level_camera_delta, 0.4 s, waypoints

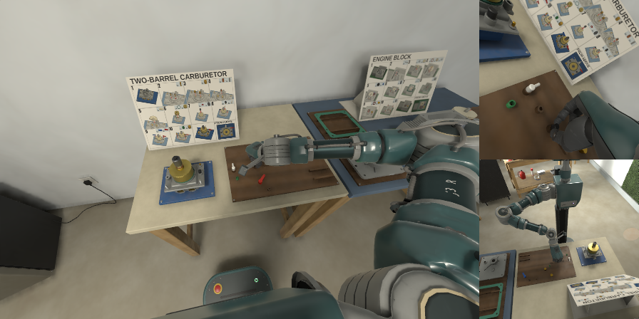R 64 521 382, 15 98 10, -50 -1 86, 0, tips 15 37 124, 17 58 125, 6 44 66, -10 40 58, -21 41 53. Base. Head -10 52. Camera 548, 0 79 61, 100 0 0

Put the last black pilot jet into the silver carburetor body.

R480450490500500500500t502511496i501490497m500500496r500501499l500501498 B500500500
